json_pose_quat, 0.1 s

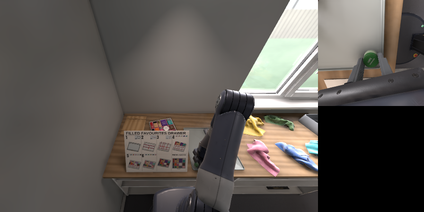R 335 -122 32, 0 -1 -100, -97 -24 0, 35. Base. Camera 26 152 825, 77 -1 -64, -1 -100 0
{"arm": {"position": [0.335, -0.122, 0.032], "rotation": [0.003, 0.786, -0.618, 0.001], "gripper": 0.035}, "base": [0.000, 0.000, 0.000]}

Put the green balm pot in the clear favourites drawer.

{"arm": {"position": [0.335, -0.122, 0.037], "gripper": 0.025}}
